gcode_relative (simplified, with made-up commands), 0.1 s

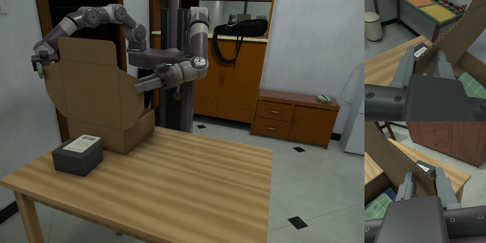R 698 -194 279, 63 73 -26, 75 -66 -2, 34. L 695 199 282, 64 -73 -25, -75 -66 1, 34. Base. Camera 1381 616 510, -86 -32 -41, -36 93 4

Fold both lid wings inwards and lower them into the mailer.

T1 G91 G1 X-3.9 Y1.5 Z-0.1 A-0.1 B-0.2 C-1.1 S28.2
T2 G91 G1 X-3.2 Y-1.6 Z-0.2 A0.0 B0.0 C1.1 S29.1
